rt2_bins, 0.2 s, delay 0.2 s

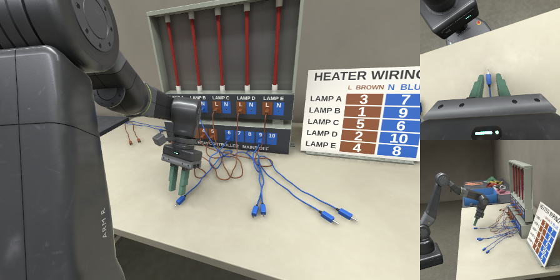R 496 -24 49, -37 22 -91, 52 86 0, 27. Base. Camera 45 -176 430, 89 8 -45, 5 -99 -9

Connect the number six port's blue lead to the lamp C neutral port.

0 127 128 121 128 128 129 192 128 128 128
